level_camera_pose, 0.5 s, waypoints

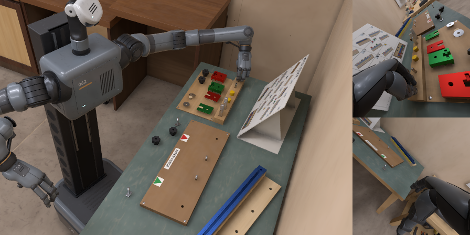R -386 997 659, 0 100 0, 95 0 -30, 96, tips 17 -13 122, 29 106 123, 6 107 125, -18 107 121. L 389 1142 1472, 0 100 -1, -4 1 100, 3, tips 17 -34 124, 24 -53 124, 6 -55 125, -13 -40 67. Camera 1179, 4 70 71, 100 -6 0
R404749415500600500595500470096t500500500i500500500m500500500r500500500 L597786618500600499496501600003t500500500i500500500m500500500r500500500

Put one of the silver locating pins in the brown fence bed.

R404749415500600500595500469096 L597780618499600499497501600000t501489497i500505498m500505497r500500494
